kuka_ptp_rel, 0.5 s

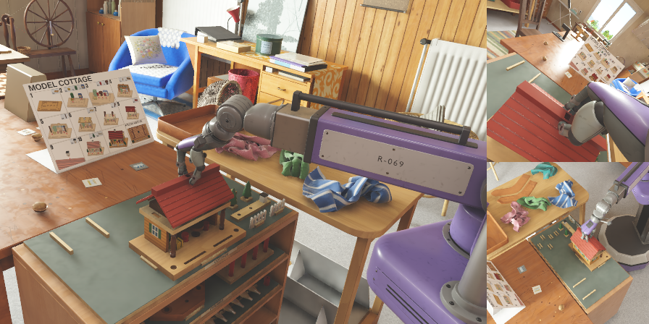R joints -39 89 55 -10 -52 18, 563 402 196, 0 3 -100, 91 41 2, 15, tips 15 33 121, 24 63 123, 6 63 122, -8 28 65, -17 31 57. Torso joints 653. Base. Camera -299 714 692, 80 -42 -43, -42 -90 10

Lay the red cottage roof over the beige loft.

PTP_REL {A1 0.01, A2 -0.75, A3 -0.1, A4 -0.09, A5 0.74, A6 0.15}
GRIP(0.2)
